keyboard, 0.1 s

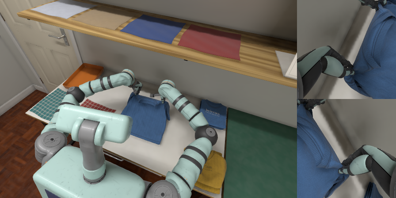R 127 711 639, 6 99 -9, 9 9 99, 0, tips 13 30 106, 18 42 106, 4 43 106. L -40 712 703, -12 99 2, -66 -7 -75, 0, tips 14 -29 106, 18 -41 105, 3 -40 105. Base. Camera 1641, 4 74 67, 100 -5 0

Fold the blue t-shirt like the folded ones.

R> a2 r1 i1 q2 l1 L> a2 r1 i2 e2 j1
